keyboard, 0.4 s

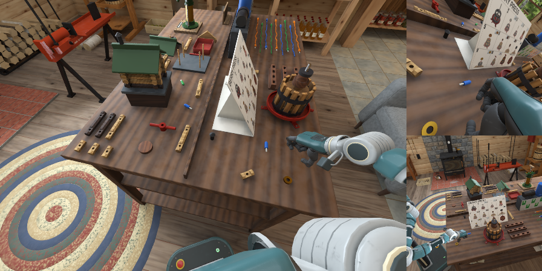R 337 547 300, 1 100 0, -45 0 89, 25, tips 16 19 107, 16 75 107, 6 43 74, -10 40 66, -21 39 59. Base. Camera 631, 0 81 58, 100 0 0

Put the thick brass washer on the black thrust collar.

> a12 f44 s52 q1
